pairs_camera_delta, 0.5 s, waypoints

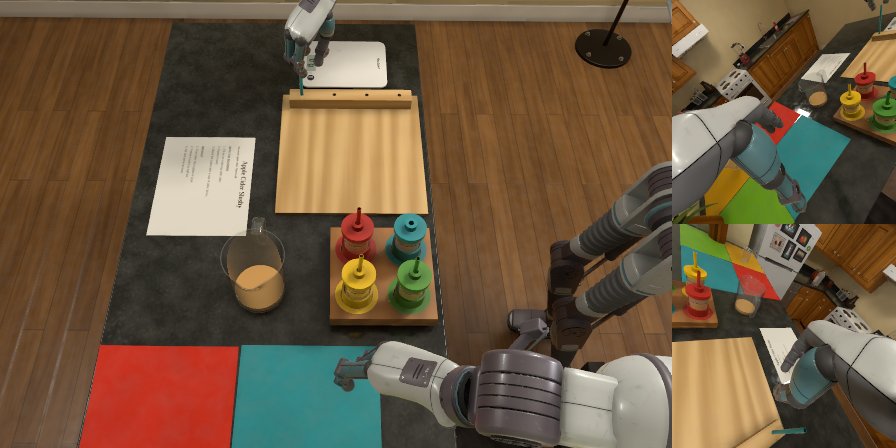R -54 -338 1285, -2 55 84, -71 58 -40, 12, tips 21 35 153, 23 81 155, 8 54 93. L 88 235 834, 0 53 85, 90 36 -23, 119, tips 21 14 152, 30 -130 154, 6 -130 154. Base. Camera 1125, 1 -54 -84

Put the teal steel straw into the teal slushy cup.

R: position x=-27 y=-78 z=+57 rotation rx=+0.6 ry=+0.4 rz=-0.3 grip=+1 thumb thumb_x=+0 thumb_y=+0 thumb_z=+0 index index_x=-1 index_y=+0 index_z=+0 middle middle_x=+0 middle_y=+0 middle_z=-1 | L: position x=+0 y=+0 z=+1 rotation rx=-0.1 ry=+0.1 rz=-0.1 | base forward=+0 left=+0 turn_left=+0.0
